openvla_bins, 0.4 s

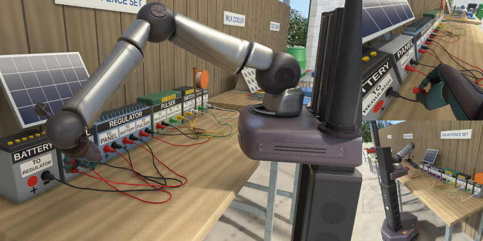R -298 130 774, -50 72 48, 46 -25 85, 2, tips 15 34 124, 16 57 125, 7 45 62, -10 43 56, -22 42 51. Base. Camera 425, 0 -96 -27

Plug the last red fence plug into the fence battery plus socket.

87 155 115 128 131 128 0 128 128 128 128 128 128 128 128 128 128 128 128 128 128 128 128 128 128
